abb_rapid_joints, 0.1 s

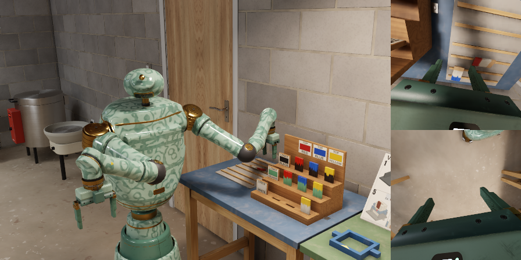R joints 79 -23 61 116 30 158 25, 407 -399 994, 0 0 -100, 0 100 0, 110. L joints 67 20 82 105 -3 -145 26, 221 642 922, 1 7 -100, -100 9 0, 63. Torso joints 291. Base. Camera 1594 -861 1663, -77 57 -29, 60 80 -3
T_ROB_R: MoveAbsJ [78.9,-23.3,60.9,116.5,30.3,157.6,25.3], vmax, fine, tool0;
T_ROB_R: g_MoveTo 110.0;
T_ROB_L: MoveAbsJ [66.8,20.4,82.2,105.0,-3.1,-144.8,26.2], vmax, fine, tool0;
T_ROB_L: g_MoveTo 63.0;
Set_torso [290.6];
Set_base [0.0,0.0,0.0];

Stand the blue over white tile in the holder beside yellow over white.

T_ROB_R: MoveAbsJ [78.8,-23.3,60.9,116.5,30.4,157.7,25.3], vmax, fine, tool0;
T_ROB_L: MoveAbsJ [64.7,30.3,85.8,89.0,-3.4,-140.9,27.1], vmax, fine, tool0;
